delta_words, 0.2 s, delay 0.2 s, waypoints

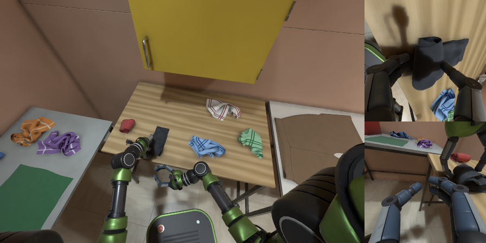R -129 795 246, -92 21 34, 29 -26 92, 14, tips 0 -16 145, 12 15 147, -12 15 147. L -172 781 382, 17 90 39, 38 -43 82, 63, tips 0 40 146, 12 -39 147, -12 -39 147. Base. Head -9 54. Camera 1595, 0 81 58, 100 0 0

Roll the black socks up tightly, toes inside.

R right 0t500499501i500500500m500500500 L left 3 down 1 away 1 tipaway 2 tipright 1 close 14t500493500i500507500m500507500 B500500500 E500500
